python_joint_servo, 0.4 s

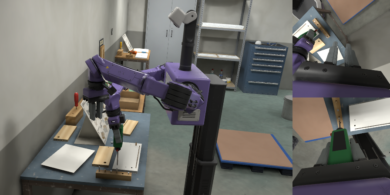R joints 83 -14 92 66 60 112 51, 379 183 232, -24 3 -97, -13 -99 0, 46. L joints 135 63 60 101 -28 -120 22, 481 330 407, 0 0 -100, 80 60 0, 22. Torso joints 828. Base. Camera 398 1413 878, -10 -94 -33, -99 9 7
right.servo_j([1.454, -0.244, 1.612, 1.159, 1.044, 1.954, 0.896])
right.gripper.move(0.046)
left.servo_j([2.357, 1.094, 1.043, 1.756, -0.490, -2.092, 0.383])
left.gripper.move(0.022)
torso.move(0.828)
base.move(0.000, 0.000, 0.000)

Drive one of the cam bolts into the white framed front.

right.servo_j([1.436, -0.250, 1.602, 1.145, 1.039, 1.938, 0.894])
right.gripper.move(0.036)
left.servo_j([2.357, 1.094, 1.043, 1.757, -0.491, -2.092, 0.383])
